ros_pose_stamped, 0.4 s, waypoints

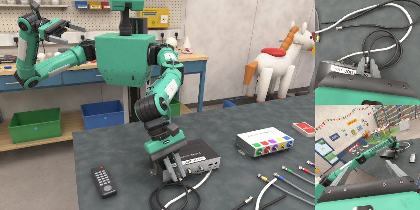R 564 -13 378, 4 98 -19, 95 -10 -31, 110. L 870 476 42, 20 45 -87, 56 -78 -28, 16. Camera 1405 549 492, -89 -23 -40, -25 97 1
right_pose: {position: {x: 0.5644, y: -0.0128, z: 0.3779}, orientation: {x: -0.636, y: -0.438, z: -0.383, w: 0.507}}
right_gripper: {position: 0.1100}
left_pose: {position: {x: 0.8701, y: 0.4763, z: 0.0420}, orientation: {x: -0.929, y: -0.265, z: -0.165, w: 0.197}}
left_gripper: {position: 0.0165}

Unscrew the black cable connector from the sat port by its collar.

right_pose: {position: {x: 0.5646, y: -0.0130, z: 0.3776}, orientation: {x: -0.636, y: -0.438, z: -0.383, w: 0.507}}
left_pose: {position: {x: 0.8697, y: 0.4777, z: 0.0408}, orientation: {x: -0.935, y: -0.279, z: -0.171, w: 0.138}}
